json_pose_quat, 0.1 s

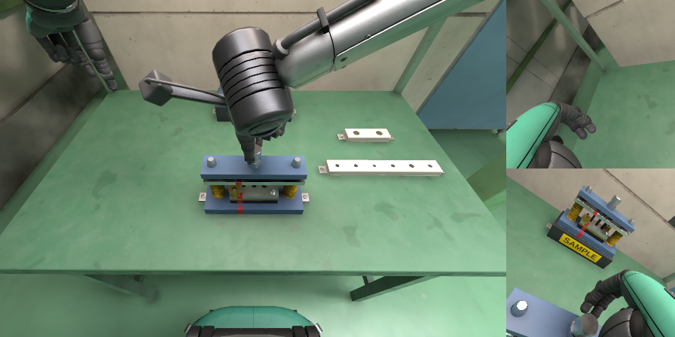R 408 2 178, 3 2 -100, 99 -16 3, 26, tips 15 26 124, 24 66 126, 6 68 126, -10 42 56, -22 42 51. L 521 284 260, -1 1 -100, -71 -71 0, 62, tips 15 -8 124, 23 -85 125, 6 -86 126, -10 -40 66, -21 -39 60. Base. Head 0 44. Camera 137 0 463, 62 0 -78, 0 -100 0
{"right": {"position": [0.408, 0.002, 0.178], "rotation": [0.003, 0.762, 0.647, 0.017], "gripper": 0.026, "thumb": [0.015, 0.026, 0.124], "index": [0.024, 0.066, 0.126], "middle": [0.006, 0.068, 0.126], "ring": [-0.010, 0.042, 0.056], "little": [-0.022, 0.042, 0.051]}, "left": {"position": [0.521, 0.284, 0.260], "rotation": [0.001, -0.924, 0.382, 0.004], "gripper": 0.062, "thumb": [0.015, -0.008, 0.124], "index": [0.023, -0.085, 0.125], "middle": [0.006, -0.086, 0.126], "ring": [-0.010, -0.040, 0.066], "little": [-0.021, -0.039, 0.060]}, "base": [0.000, 0.000, 0.000], "head": [0.001, 0.771]}

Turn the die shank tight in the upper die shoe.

{"right": {"position": [0.408, 0.000, 0.178], "rotation": [0.001, 0.587, 0.809, 0.016], "gripper": 0.033, "thumb": [0.014, 0.023, 0.124], "index": [0.024, 0.071, 0.126], "middle": [0.006, 0.072, 0.126], "ring": [-0.010, 0.041, 0.060], "little": [-0.022, 0.040, 0.055]}, "left": {"position": [0.522, 0.284, 0.260], "rotation": [0.002, -0.924, 0.382, 0.004], "thumb": [0.015, -0.008, 0.125], "middle": [0.006, -0.085, 0.126]}, "base": [0.000, 0.000, -0.001]}
